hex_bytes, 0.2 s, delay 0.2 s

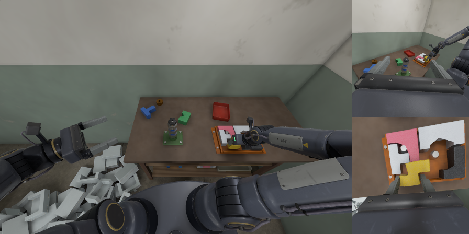R 331 622 324, -3 95 33, 100 4 -4, 55. L -230 353 235, 80 13 59, 60 -10 -79, 110. Camera 701, 0 77 63, 100 0 0

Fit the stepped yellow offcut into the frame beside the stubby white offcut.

7D880B88980080080082C800800800800800800000
